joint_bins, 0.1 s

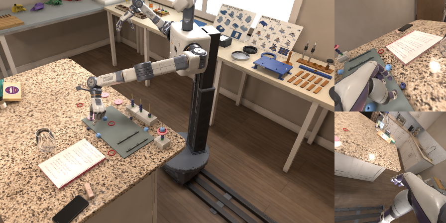R joints -33 64 75 119 84 -97 3, 339 -526 261, 0 0 -100, 100 0 0, 96, tips 15 -12 123, 21 106 124, 4 106 125, -13 107 122, -28 104 102. L joints 92 13 -122 53 -105 88 -24, 713 248 50, 35 9 -93, 26 -97 0, 16, tips 15 -25 124, 15 -69 126, 6 -44 74, -10 -40 66, -21 -39 59. Torso joints 761. Base. Camera 717 1505 1072, -27 -74 -62, -95 32 3

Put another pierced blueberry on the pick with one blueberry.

128 128 128 128 128 128 128 255 128 128 128 128 128 128 128 128 128 128 128 128 128 128 128 124 126 132 121 123 128 125 44 128 128 128 128 128 128 128 128 128 128 128 128 128 128 128 128 128 128 128
